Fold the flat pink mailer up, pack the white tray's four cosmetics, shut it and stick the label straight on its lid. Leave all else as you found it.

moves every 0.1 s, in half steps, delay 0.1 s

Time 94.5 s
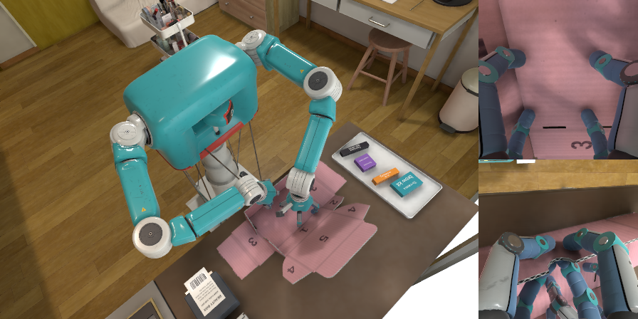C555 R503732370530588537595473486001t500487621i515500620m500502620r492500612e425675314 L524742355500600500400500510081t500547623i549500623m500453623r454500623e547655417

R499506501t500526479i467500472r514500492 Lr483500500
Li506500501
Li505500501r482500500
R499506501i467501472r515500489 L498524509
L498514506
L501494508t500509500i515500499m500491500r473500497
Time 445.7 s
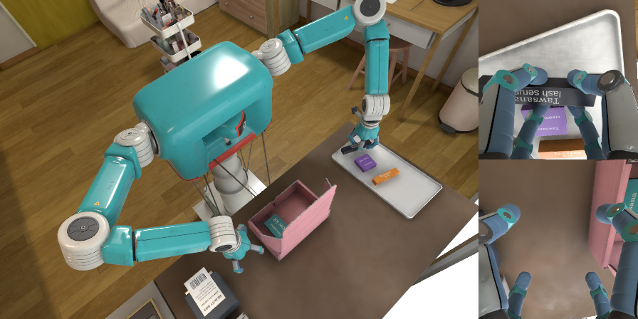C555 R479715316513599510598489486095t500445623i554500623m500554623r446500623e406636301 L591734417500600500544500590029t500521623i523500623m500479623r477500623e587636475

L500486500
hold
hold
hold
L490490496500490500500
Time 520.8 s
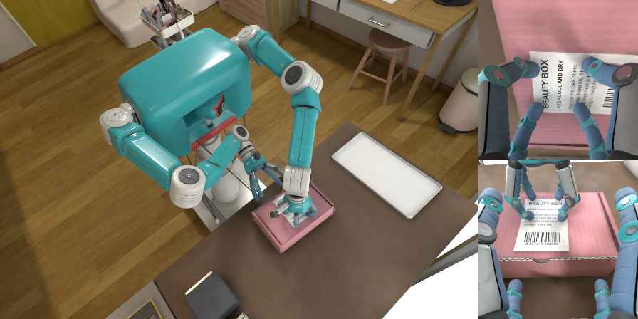C555 R503716368551537423426565483126t500428623i573500623m500573623r427500623e445670348 L521725346501600497401502517057t500539624i532500623m500468623r468500623e531647416

Lt500497500r501500500
R492494501501500501500 L499506504t500496500
R480488501504500501500 L500512506t500495500
R456478493510498504500e485458478 L500510506t500495499
R426466477513498509500e468418458 L502506507t500495499
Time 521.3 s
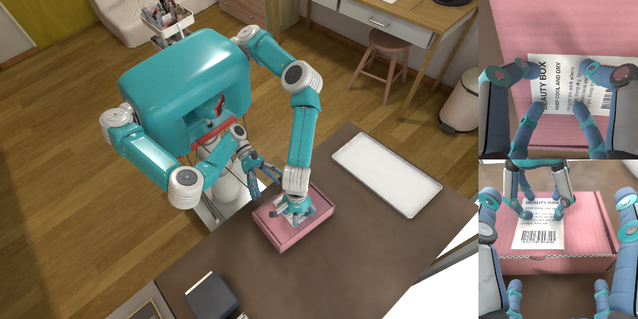C555 R498714368551541425425565484126t500428623i573500623m500573623r427500623e443666345 L520725346500600496401501517053t500535624i532500623m500469623r468500623e531647417

R410456468516498512500e453394453 L502500507t500495499
R407456469518498513500 L496492510
R422460473516500512500e443398471 L490488518t500497500
R442470481512500508500e460400491 L484490524t500499500
R467480492507500504500e474440499 L486500525t500501500
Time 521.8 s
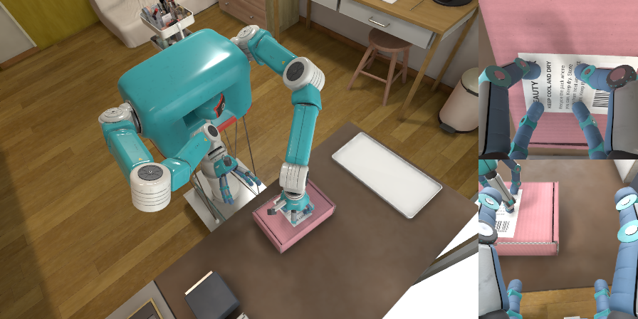C555 R478705360548555432420559491126t500428623i573500623m500573623r427500623e431645336 L519724349502600497401502517048t500530623i532500623m500469623r469500623e532644418

R487494497e489482498 L490510518
R497498497 L492512509
L498512506
L498514506
L497510503t500502501r499500501
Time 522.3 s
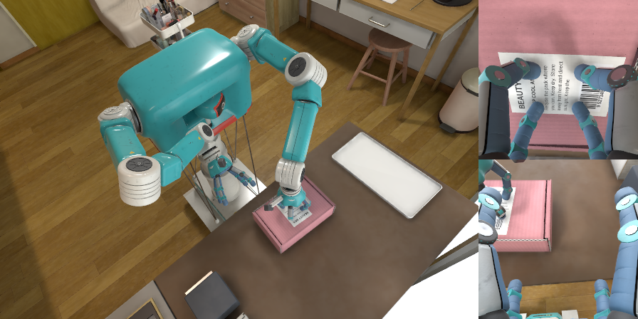C555 R475703360548557433419558492126t500428623i573500623m500573623r427500623e428637336 L517725352502600496401502517048t500530622i532500623m500469623r470500622e534642419

L496504504
L496496507t500503501
L492492512r498500501
L487488518t500503501r498500501
L483492522t500500501r499500500
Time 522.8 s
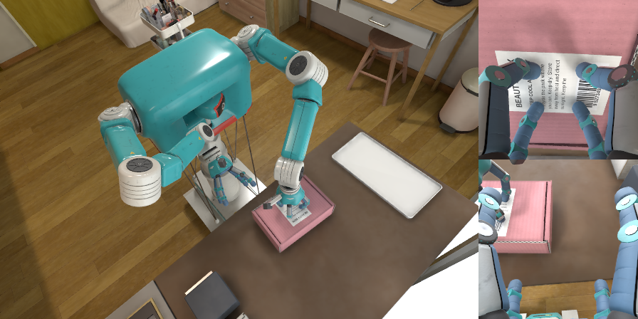C555 R475704360548557433419558492126t500428623i573500623m500573623r427500623e428637336 L516725354502600497401502517050t500532623i532500623m500469623r469500623e534641420

L486502522t500499500
L491510516
L493514507r501500500
L497516503
L497516503
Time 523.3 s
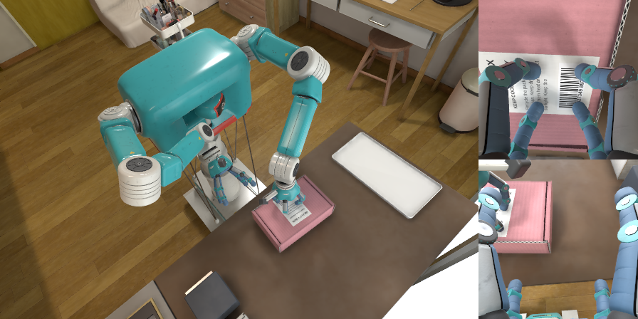C555 R475703360548557433419558492126t500428623i573500623m500573623r427500623e428637336 L513725357502600496401502517048t500530623i531500623m500469623r469500623e536639421

hold
hold
L500516503t500502501r500500501
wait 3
Lt500503501
R501498499
Lr499500501
hold
Li500500501r499500502
hold
L499514504t500504502
L499504504
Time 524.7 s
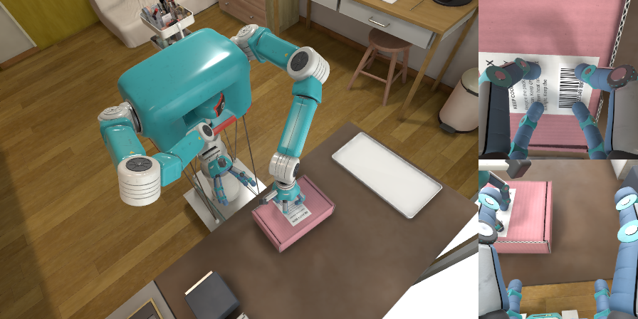C555 R475703360548557433419558492126t500428623i573500623m500573623r427500623e428637336 L513725357502600497401502517049t500531623i532500623m500469623r469500623e536639421

L502488504t500508501i504500500m500496500r494500501e499486504
R500496500 L512466513499500501500t500518500i514500500m500487500r483500501e511472515
L524444524497500503500t500522498i521500499m500479500r477500499
L544446541498500506500t500523499i526500500m500474500r474500499
L560456553498500509500t500523499i527500499m500472499r474500498
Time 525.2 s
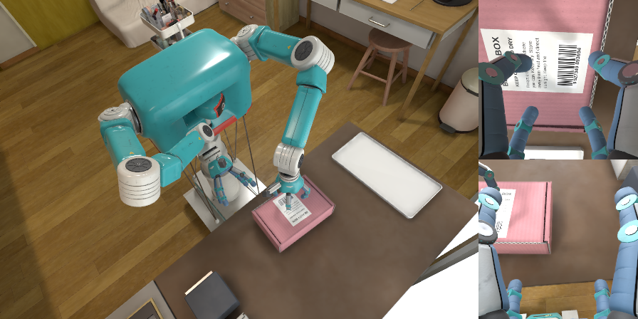C555 R475703359548557433419558492126t500428623i573500623m500573623r427500623e427637336 L517718361500600496401501517082t500550623i546500624m500455623r453500624e539634425

L569464561496500510500t500519500i523500499m500476499r478500499
L570466562496500510500e558478579
L572468564496500510500m500493500
L572468564496500510500i502500500
L567470560498500509500
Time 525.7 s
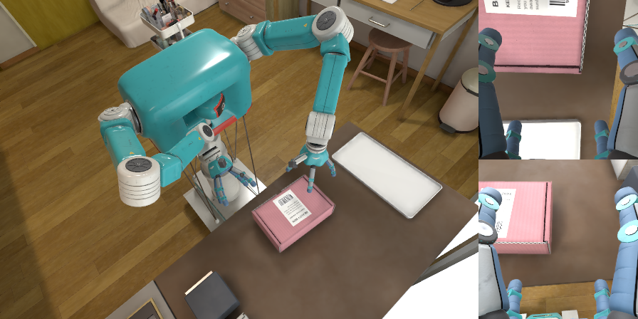C555 R475703359548557433419558492126t500428623i573500623m500573623r427500623e427637336 L537708377491599492402492517126t500573623i573500623m500427623r427500623e555627446

L560472553498502509500
L545478540498500506500
L530486527497500503500
L515492513e504496514
hold
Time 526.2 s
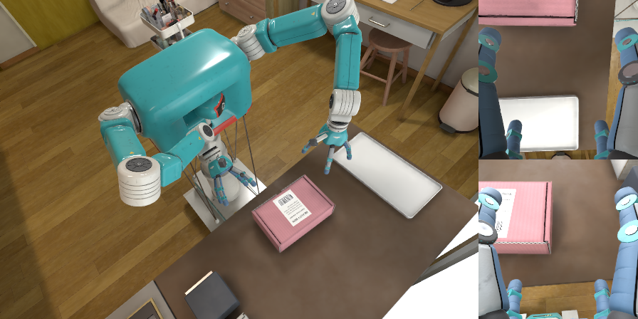C555 R475703359548557433419558492126t500428623i573500623m500573623r427500623e427637336 L550703388485598489402488518126t500573623i573500623m500427623r427500623e563628463

hold
hold
hold
hold
hold
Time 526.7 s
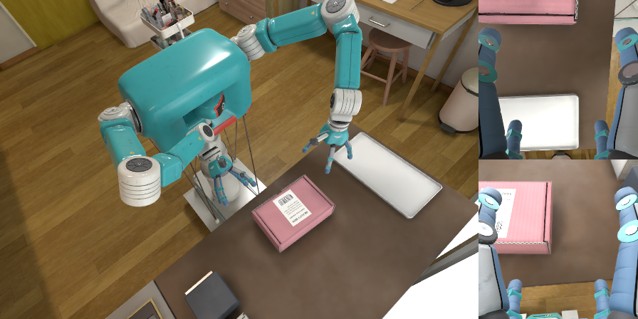C555 R475703359548557433419558492126t500428623i573500623m500573623r427500623e427637336 L550703388486598489402488518126t500573623i573500623m500427623r427500623e563627463

hold
hold
hold
hold
hold
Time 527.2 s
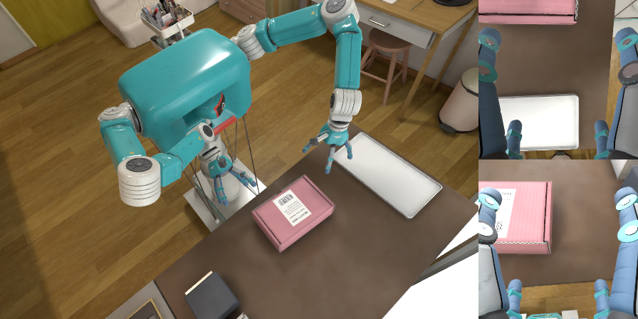C555 R475703359548557433419558492126t500428623i573500623m500573623r427500623e427637336 L550703388486598489402488518126t500573623i573500623m500427623r427500623e563627463

done
